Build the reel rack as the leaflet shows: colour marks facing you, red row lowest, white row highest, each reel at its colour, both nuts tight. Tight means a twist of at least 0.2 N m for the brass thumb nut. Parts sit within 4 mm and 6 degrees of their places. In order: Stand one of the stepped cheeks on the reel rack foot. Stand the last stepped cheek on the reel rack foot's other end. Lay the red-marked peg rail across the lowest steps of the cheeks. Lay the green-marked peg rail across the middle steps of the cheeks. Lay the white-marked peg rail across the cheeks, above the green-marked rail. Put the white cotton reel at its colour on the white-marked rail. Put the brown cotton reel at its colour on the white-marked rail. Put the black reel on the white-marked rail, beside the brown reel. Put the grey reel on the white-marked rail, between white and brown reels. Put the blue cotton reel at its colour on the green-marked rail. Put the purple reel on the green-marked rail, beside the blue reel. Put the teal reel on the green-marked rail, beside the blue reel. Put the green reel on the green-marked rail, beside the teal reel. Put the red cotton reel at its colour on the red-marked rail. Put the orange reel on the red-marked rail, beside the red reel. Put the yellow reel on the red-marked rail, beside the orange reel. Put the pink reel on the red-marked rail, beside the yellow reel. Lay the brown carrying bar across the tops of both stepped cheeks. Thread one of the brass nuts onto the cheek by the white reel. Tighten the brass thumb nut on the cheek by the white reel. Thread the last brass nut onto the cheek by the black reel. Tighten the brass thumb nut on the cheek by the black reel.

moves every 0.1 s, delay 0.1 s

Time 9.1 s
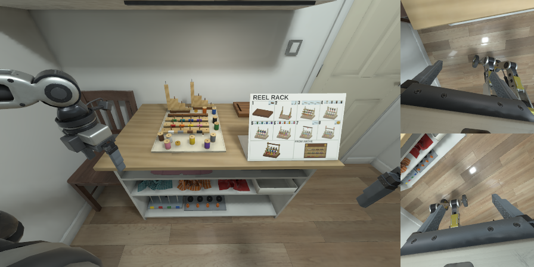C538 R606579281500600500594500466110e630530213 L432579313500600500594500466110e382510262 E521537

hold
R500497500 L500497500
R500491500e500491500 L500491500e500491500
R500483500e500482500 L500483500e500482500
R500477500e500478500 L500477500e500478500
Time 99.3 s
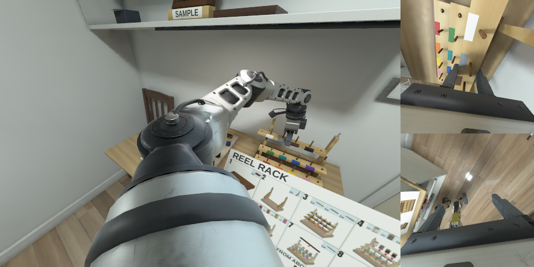C538 R602579167500600500519500402110e556530111 L606606370515598490556500583039e533535346 E580537

L515502496
L509503497
L504505498
L501507500
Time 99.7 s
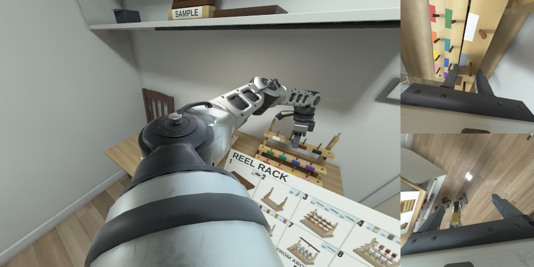C538 R602579167500600500519500402110e556530111 L611608368515598490556500583039e541538340 E580537

L500508500
L500510500
L500511500
L500511500
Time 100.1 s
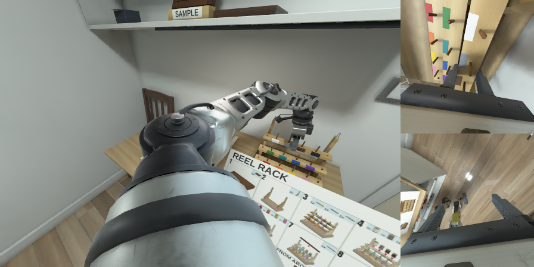C538 R602579167500600500519500402110e557530111 L612612368515598490556500583039e542541339 E580537

L500507501
L500502500
hold
hold
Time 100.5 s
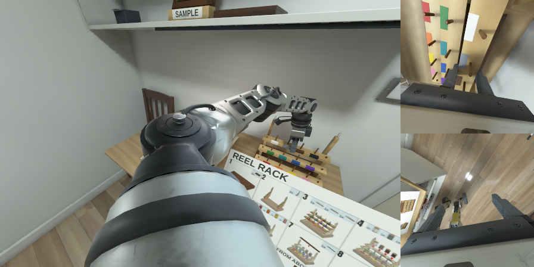C538 R602579167500600500519500402110e557530111 L612614368515598490556500583039e543542338 E580537

L500501500500499500513
hold
hold
hold
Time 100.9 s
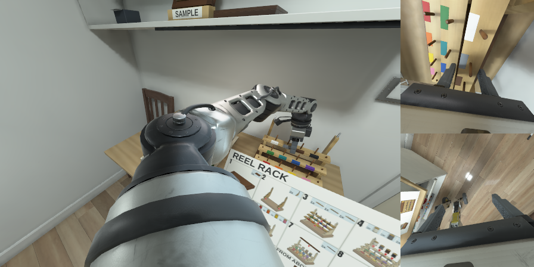C538 R602579167500600500519500402110e557530111 L612614368515598490555500583052e543542338 E580537

L500498500
L500486500
L499473500
Re500499500 L495462501e488473510
L488459501501499501488
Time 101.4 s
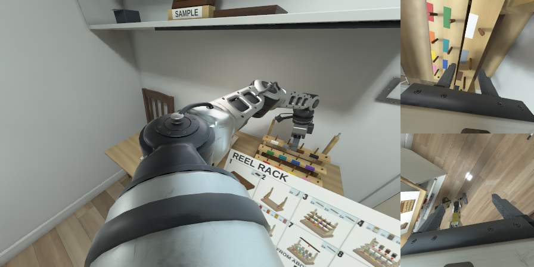C538 R602579167500600500519500402110e557530111 L611608368515598491555500583052e541539340 E580537

L473471503502496503500
L458488504502494504500
L450500504502493505500
L448505504502493505500
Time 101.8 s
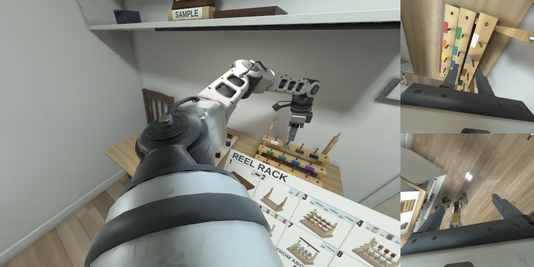C538 R602580167500600500519500402110e557530111 L600596369512599494551499586040e527528349 E580537

L448507504502493505500
L447507504502493506500
L446507504502493506500
L446507504502493506500
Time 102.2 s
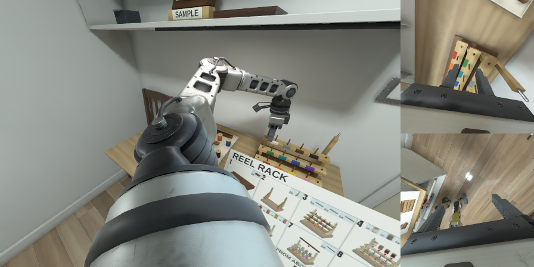C538 R602579167500600500519500402110e557530111 L574599370504600499540499592040e500530356 E580537

L446507505502493506500
L446507505502493506500
L446507504501493506500
L446506504501493506500
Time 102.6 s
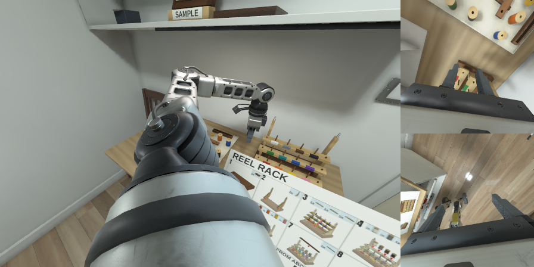C538 R602579167500600500519500402110e557530111 L551602372496600502530499595040e481538355 E580537

L446507504501493506500
L446507504501493506500
L446507504501493506500
L446507503501493506500
